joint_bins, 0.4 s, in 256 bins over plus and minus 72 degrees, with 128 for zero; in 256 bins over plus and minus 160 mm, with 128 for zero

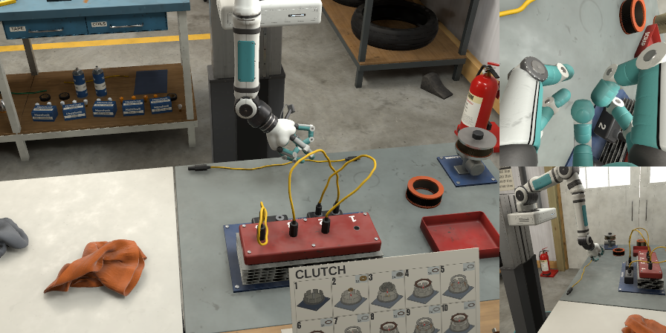R joints 10 65 111 91 47 -94, 506 108 114, 19 71 -68, 98 -15 12, 35, tips 0 -31 147, 26 -8 108, 14 20 146, 12 -17 93, -23 -8 147. Torso joints 924. Base. Camera 1893 -261 1164, -79 11 -61, 14 99 0

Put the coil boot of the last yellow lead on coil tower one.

109 135 132 143 130 167 56 128 128 128 128 128 128 128 128 128 128 128 128 128 128 128 128 128 128 128
